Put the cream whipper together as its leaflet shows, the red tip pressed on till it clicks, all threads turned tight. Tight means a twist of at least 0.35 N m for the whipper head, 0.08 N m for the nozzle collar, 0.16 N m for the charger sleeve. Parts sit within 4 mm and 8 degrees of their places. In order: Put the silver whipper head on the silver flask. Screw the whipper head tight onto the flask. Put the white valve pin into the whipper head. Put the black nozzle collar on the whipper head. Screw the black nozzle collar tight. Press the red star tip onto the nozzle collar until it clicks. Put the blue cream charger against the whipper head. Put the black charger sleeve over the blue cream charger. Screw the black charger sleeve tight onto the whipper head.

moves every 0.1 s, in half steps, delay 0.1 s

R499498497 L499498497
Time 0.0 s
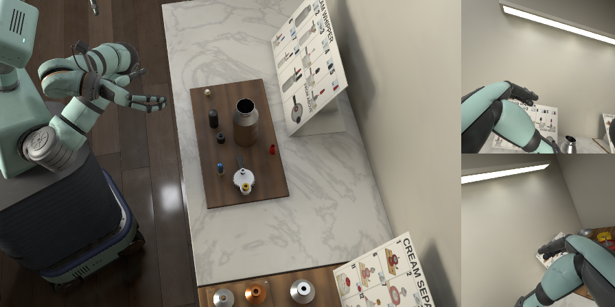C562 R451732414583529547551494414081t513490603i518589604m503590605e419770464 L407765513556537425418539458080t513510603i518411604m503411605e318794583

B502497498
B506488494
B512476489
B517465484
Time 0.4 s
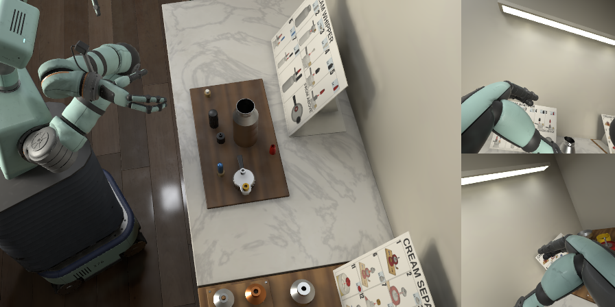C562 R452731412584528546549494413081t513490603i518589604m503590605e421770462 L410765511555536425418539459080t513510603i518411604m503411605e322794581

B522457480
B525450477
L497496498 B527445474
B527444474
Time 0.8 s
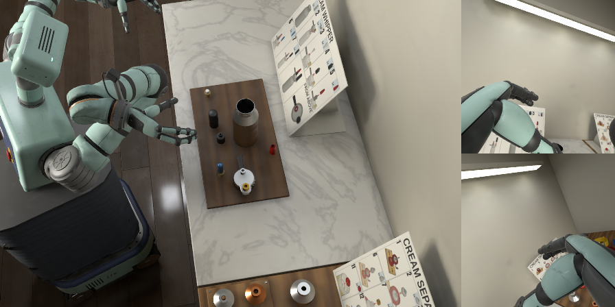C562 R471732390587529541544494410081t513490603i518589604m503590605e440770445 L435766492550537421415539464080t513510603i518411604m503411605e348794570

R493496496 B526446474
B524450476
B521457480
B517466484
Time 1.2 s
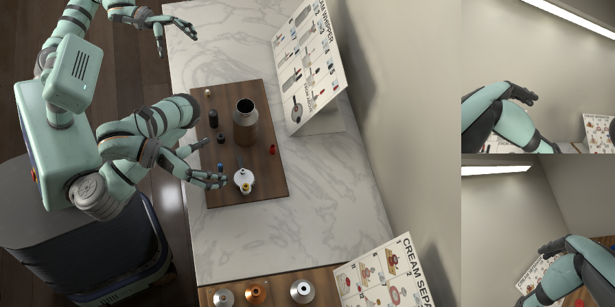C562 R488732365589529534537495407081t513490603i518589604m503590605e461769422 L460766470544537418413539471080t513510603i518411604m503411605e379794554

B512476489
B506488494
hold
hold
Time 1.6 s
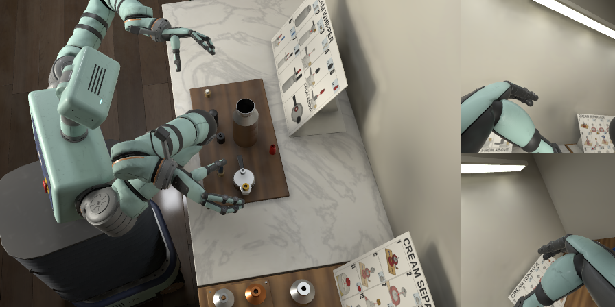C562 R494732355590529532534495406081t513490603i518589604m503590605e471769411 L469766460541537417412539473080t513510603i518411604m503411605e393793546

hold
L502498497
hold
hold
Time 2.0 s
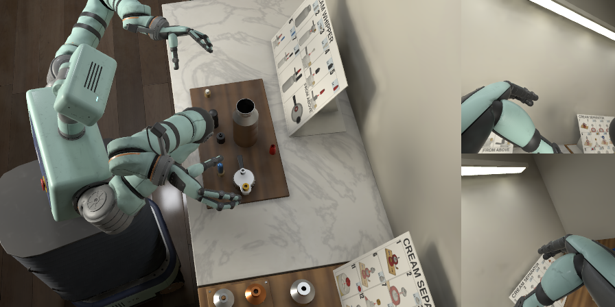C562 R493732356590529531534494406081t513490603i518589604m503590605e471770411 L468766462541537417412539473080t513510603i518411604m503411605e393794546

hold
hold
hold
hold
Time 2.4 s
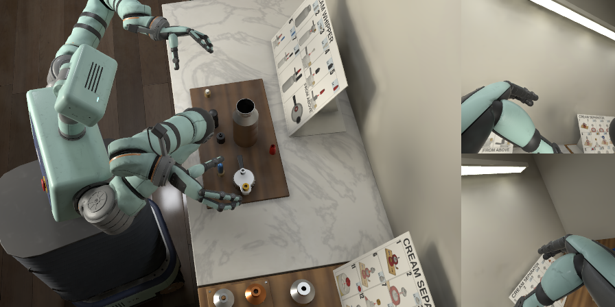C562 R493732356590529531534494406081t513490603i518589604m503590605e471769411 L468765462541537417412539473080t513510603i518411604m503411605e393794546

L499498497499500502500
L497498493495502504500
L492498490490506508500e502506501
L489496488481510514500e500504500
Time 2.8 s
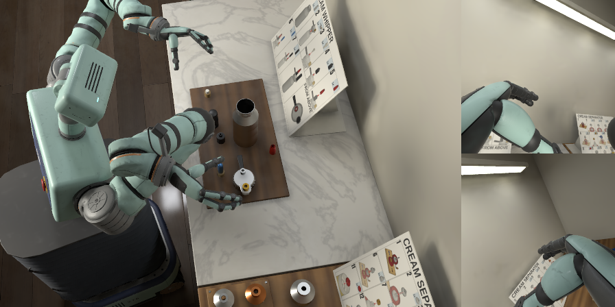C562 R493732356590529531534494406081t513490603i518589604m503590605e471770411 L468766461540535415411536473080t513510603i518411604m503411605e393794546

L487496484472514520500e500506500
L484494480465518527500e499506502
L482490481458520532500e500506500
L479484481450522539500e499508502
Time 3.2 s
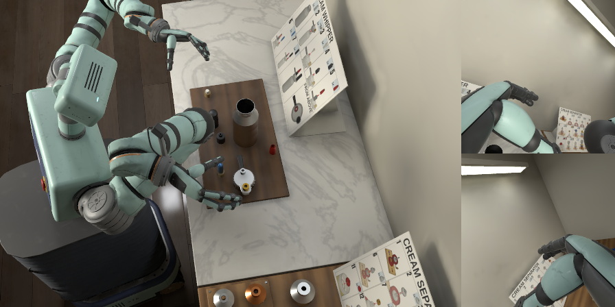C562 R493732356590529531534494406081t513490603i518589604m503590605e471769411 L464764457524520405403514478080t513510603i518411604m503410605e393794546

L478478483442524545500e500510500
L480468490434526550500e500512500
L483462496428526556500e500512500
L490456508421526563500e499514502
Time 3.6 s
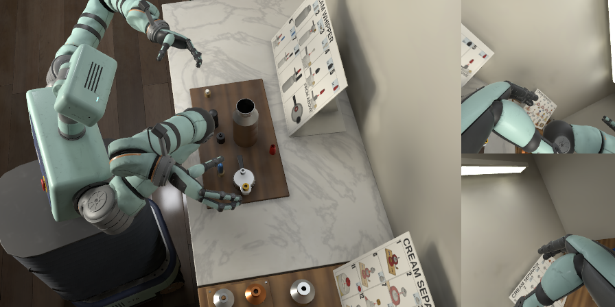C562 R493732356590529531534494406081t513490603i518589604m503590605e471769411 L460758455506479403404474500080t513510603i518411604m503410605e392796546

L501452520415528568500e502516501
L512450532410528572500e502516501
L524454547405526576500e500518500
L537464560400524580500
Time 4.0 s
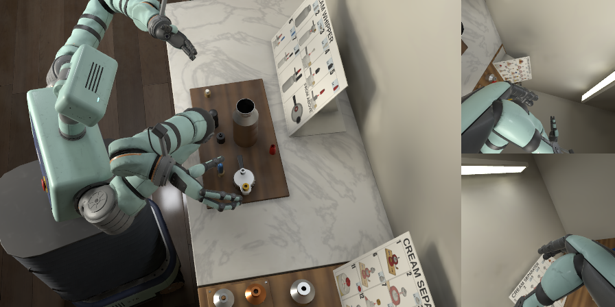C562 R493732356590529531534494406081t513490603i518589604m503590605e471770411 L462746462515426434432444547080t513510603i518411604m503410605e391798547

L549478571396522582500
L560498580394522586500
L568520583390520588500e500516500
L569542581390516588500e499516502
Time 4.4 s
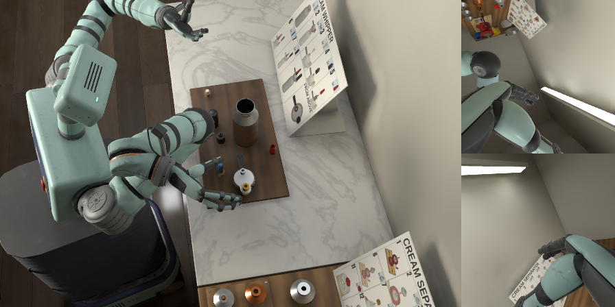C562 R493732356590529532534494406081t513490603i518589604m503590605e471769411 L475743481561421494474473593080t513510603i518411604m503410605e391801547

L565566576389514590500e497514501
L557586566390510588500e494512501
L544602553393506587500e498514499
L530612539397502588500e497512501
